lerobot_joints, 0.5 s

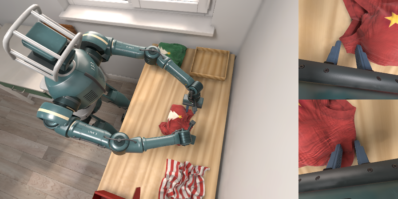R joints 80 6 -100 34 -73 69 -63, 618 -69 19, -1 25 -97, 100 -5 -2, 30. L joints 77 11 -92 37 -80 71 -67, 620 100 17, 0 -25 -97, -100 1 -1, 35. Torso joints 358. Base. Camera 627 -311 1045, -25 37 -89, 94 29 -14
{"right_j1.pos": 79.6, "right_j2.pos": 5.8, "right_j3.pos": -99.9, "right_j4.pos": 33.5, "right_j5.pos": -72.6, "right_j6.pos": 69.4, "right_j7.pos": -63.0, "right_grip.pos": 28, "left_j1.pos": 77.2, "left_j2.pos": 10.8, "left_j3.pos": -91.9, "left_j4.pos": 37.1, "left_j5.pos": -80.5, "left_j6.pos": 71.0, "left_j7.pos": -67.2, "left_grip.pos": 31, "t1.pos": 358.3, "forward.pos": 0.0, "left.pos": 0.0, "turn_left.pos": 0.0}

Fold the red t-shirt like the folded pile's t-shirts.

{"right_j1.pos": 79.6, "right_j2.pos": 6.9, "right_j3.pos": -100.4, "right_j4.pos": 36.2, "right_j5.pos": -73.2, "right_j6.pos": 68.5, "right_j7.pos": -61.4, "right_grip.pos": 18, "left_j1.pos": 77.0, "left_j2.pos": 12.4, "left_j3.pos": -92.5, "left_j4.pos": 40.7, "left_j5.pos": -81.2, "left_j6.pos": 70.1, "left_j7.pos": -65.2, "left_grip.pos": 18, "t1.pos": 357.7, "forward.pos": -0.1, "left.pos": 0.0, "turn_left.pos": 0.0}
